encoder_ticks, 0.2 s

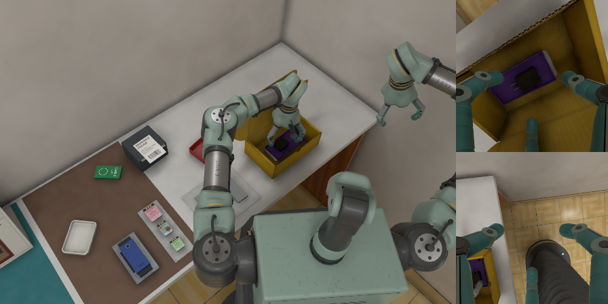R joints 115 50 -99 104 -138 136 1, 486 -347 296, 7 -29 -95, -100 1 -8, 85, tips 0 -51 147, 43 25 147, -43 25 147. L joints 89 1 -97 62 -119 99 157, 571 -39 96, 1 0 -100, -59 81 0, 90, tips 0 53 146, 45 -26 146, -48 -28 146. Torso joints 407. Base. Camera -229 213 1195, 56 -4 -83, -7 -100 0
3354,2621,923,3231,477,3599,2054,85,0,-51,147,43,25,147,-43,25,147,3057,2056,939,2757,699,3175,3839,90,0,53,146,45,-26,146,-48,-28,146,407,0,0,2048

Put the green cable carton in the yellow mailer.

3354,2621,923,3231,477,3599,2054,85,0,-51,147,44,26,147,-44,26,147,3084,2112,952,2924,691,3200,3938,91,0,53,146,46,-27,146,-47,-27,146,407,0,0,2048
